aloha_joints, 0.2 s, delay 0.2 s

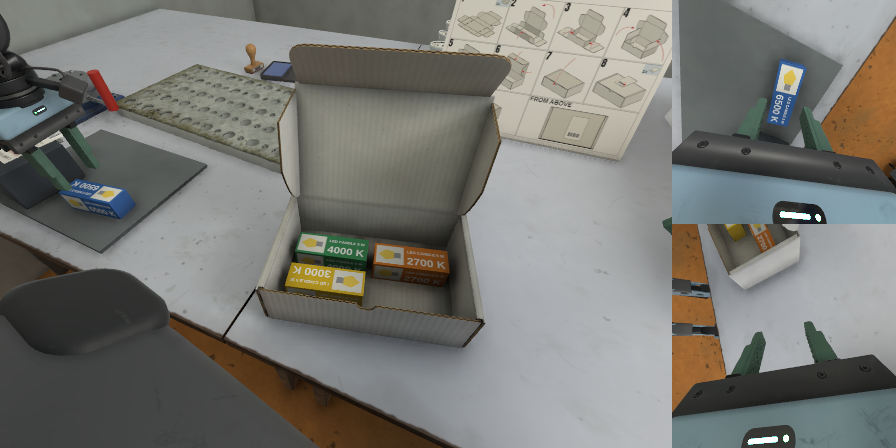R joints 145 42 -98 89 -52 77 -56, 560 -145 914, -9 49 -87, 98 18 0, 55. L joints 131 106 -83 107 -88 102 -71, 327 606 837, 0 0 -100, -95 -32 0, 47. Torso joints 246. Base. Head 33 48. Camera 228 43 1143, 56 37 -74, 55 -84 0
[2.295, 1.855, -1.441, 1.861, -1.528, 1.777, -1.236, 0.43, 2.529, 0.727, -1.706, 1.550, -0.911, 1.341, -0.969, 0.50, 0.246, 0.000, 0.000, 0.000, 0.577, 0.836]

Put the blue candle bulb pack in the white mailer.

[2.275, 1.862, -1.466, 1.868, -1.536, 1.733, -1.246, 0.48, 2.529, 0.726, -1.706, 1.550, -0.911, 1.341, -0.969, 0.50, 0.246, 0.000, 0.000, 0.000, 0.576, 0.836]
